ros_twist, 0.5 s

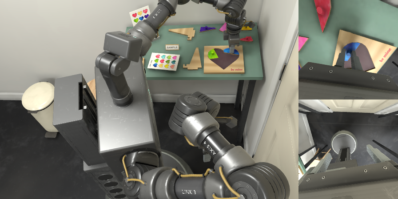R 276 -155 258, 0 0 -100, 0 -100 0, 110. L 566 414 29, 0 0 -100, -20 -98 0, 19. Base. Camera 173 -572 1152, -4 57 -82, 98 -14 -15

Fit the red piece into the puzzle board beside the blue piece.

right_twist: {linear: {x: 0.000, y: 0.000, z: 0.000}, angular: {x: 0.00, y: 0.00, z: 0.00}}
right_gripper: {position: 0.110}
left_twist: {linear: {x: 0.032, y: 0.021, z: 0.055}, angular: {x: -0.02, y: -0.06, z: -0.23}}
left_gripper: {position: 0.030}
cmd_vel: {linear: {x: 0.000, y: 0.000}, angular: {z: 0.000}}
